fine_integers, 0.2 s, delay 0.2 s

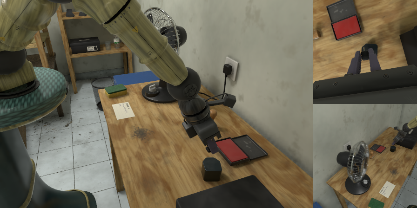R 567 -319 107, 42 -4 -91, -9 -100 0, 20. Camera 265 -722 533, 28 81 -52, 94 -33 0
56737,-31945,10720,30426,-1339,6784,1988

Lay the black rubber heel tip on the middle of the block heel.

56542,-33195,10444,30519,-810,6803,1506
